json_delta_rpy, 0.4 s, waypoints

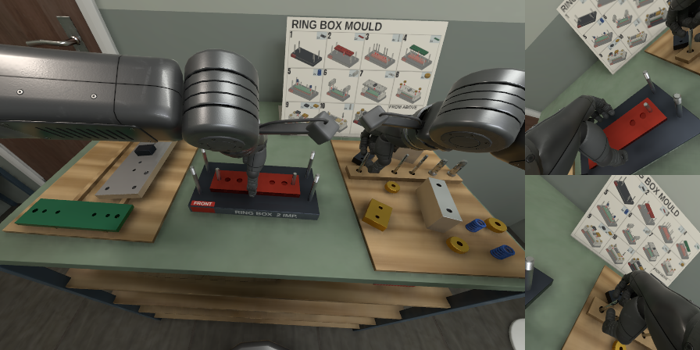R 529 -274 48, 9 -2 -100, 99 -14 9, 10, tips 17 29 106, 18 65 107, 6 43 75, -10 40 66, -21 39 60. L 494 -20 55, -1 -1 -100, -98 18 1, 69, tips 15 -5 125, 21 -89 125, 4 -90 125, -12 -89 122, -28 -91 109. Base. Head -4 30. Camera 227 -9 336, 68 -7 -73, -7 -100 2

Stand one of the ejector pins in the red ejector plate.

{"right": {"position": {"x": 0.1, "y": 0.0, "z": 0.0}, "thumb": {"thumb_x": 0.0, "thumb_y": -0.1, "thumb_z": 0.0}, "index": {"index_x": -0.1, "index_y": -0.3, "index_z": 0.2}, "middle": {"middle_x": 0.0, "middle_y": -0.1, "middle_z": 0.0}, "ring": {"ring_x": 0.7, "ring_y": 0.1, "ring_z": -0.5}, "little": {"little_x": 0.0, "little_y": -0.2, "little_z": -0.5}}, "left": {"position": {"x": 0.0, "y": 0.2, "z": 3.9}, "grip": 0.71, "thumb": {"thumb_x": 0.1, "thumb_y": -0.6, "thumb_z": 0.0}, "middle": {"middle_x": 0.0, "middle_y": 1.3, "middle_z": 0.0}, "ring": {"ring_x": 0.0, "ring_y": -0.2, "ring_z": 0.0}, "little": {"little_x": 0.3, "little_y": 0.7, "little_z": 0.1}}, "base": {"forward": -0.1, "left": -0.1, "turn_left": 0.0}, "head": {"pan": 0.1, "tilt": 0.0}}
